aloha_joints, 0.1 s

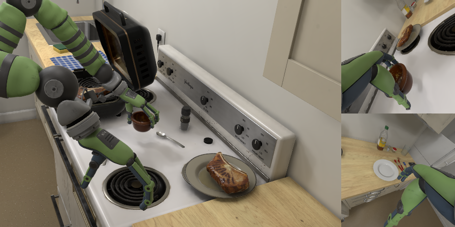R joints -52 36 -34 79 -18 44 32, 690 2 327, 0 0 -100, 100 0 0, 118, tips 15 -28 141, 23 110 144, 6 110 144. L joints 32 15 -22 115 -80 -25 24, 491 665 95, 19 27 -94, -98 7 -18, 90, tips 15 15 145, 26 -90 145, 1 -90 146. Torso joints 530. Camera 956 -547 853, -24 84 -48, 95 31 7
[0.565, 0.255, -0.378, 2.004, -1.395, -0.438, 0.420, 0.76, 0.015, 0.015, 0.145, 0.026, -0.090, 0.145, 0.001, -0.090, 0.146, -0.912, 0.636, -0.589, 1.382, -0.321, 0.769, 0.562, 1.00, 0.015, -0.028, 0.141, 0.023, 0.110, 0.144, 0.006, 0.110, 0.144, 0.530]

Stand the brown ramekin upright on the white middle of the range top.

[0.616, 0.319, -0.404, 2.014, -1.292, -0.518, 0.292, 0.64, 0.016, 0.002, 0.148, 0.025, -0.080, 0.146, 0.002, -0.081, 0.144, -0.911, 0.637, -0.589, 1.381, -0.321, 0.769, 0.562, 1.00, 0.015, -0.028, 0.141, 0.023, 0.110, 0.144, 0.006, 0.110, 0.144, 0.530]
